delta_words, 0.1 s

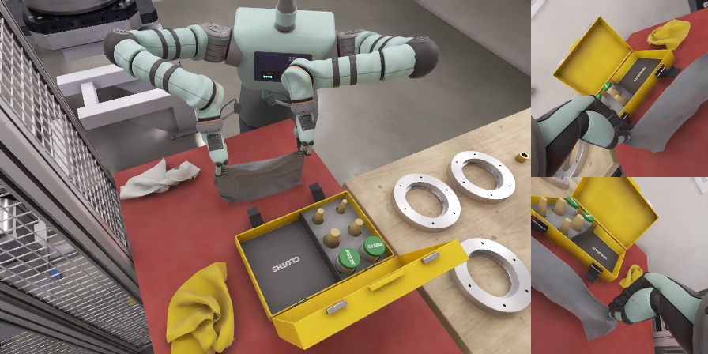R -95 657 499, 0 100 0, 23 0 -97, 0, tips 11 32 105, 17 40 105, 2 41 105. L 119 657 569, 0 100 0, -32 0 95, 0, tips 12 -32 105, 18 -41 105, 6 -40 104. Base. Camera 792, 2 81 59, 100 -3 0

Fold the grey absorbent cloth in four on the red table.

R right 3 up 11 near 7 tipaway 0t505529486i498482491m503491494 L right 3 up 11 near 6 tipaway 0t505472486i498516492m499507496 B500500500
